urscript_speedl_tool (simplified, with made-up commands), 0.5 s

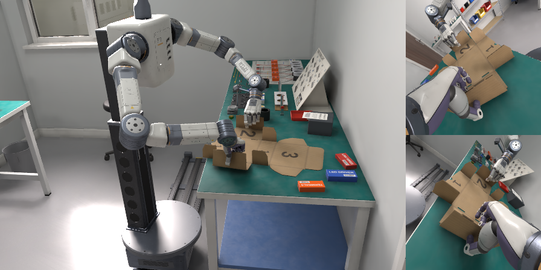R 77 724 1228, 3 100 8, 34 -8 94, 30, tips 16 16 107, 16 77 107, 6 44 74, -10 40 66, -21 39 60. L 187 723 1534, -3 100 -8, 34 8 94, 30, tips 16 -16 107, 16 -77 108, 6 -44 74, -10 -40 66, -21 -39 60. Base. Camera 764, -2 44 90, 100 6 0

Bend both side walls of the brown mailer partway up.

right: speedl(in_tool([0.001, 0.055, -0.077, 0.00, 0.00, 0.00]), a=5)
right: rq_move(182)
right: set_thumb([-0.001, 0.002, 0.002])
right: set_index([0.000, 0.000, 0.000])
right: set_middle([0.000, 0.000, 0.000])
right: set_ring([0.000, 0.000, 0.000])
right: set_little([0.000, 0.000, 0.000])
left: speedl(in_tool([0.000, -0.055, -0.078, 0.00, 0.00, 0.00]), a=5)
left: rq_move(182)
left: set_thumb([0.000, -0.003, -0.001])
left: set_index([0.000, 0.000, 0.000])
left: set_middle([0.000, 0.000, 0.000])
left: set_ring([0.000, 0.000, 0.000])
left: set_little([0.000, 0.000, 0.000])
set_base([0.000, 0.000, 0.000])
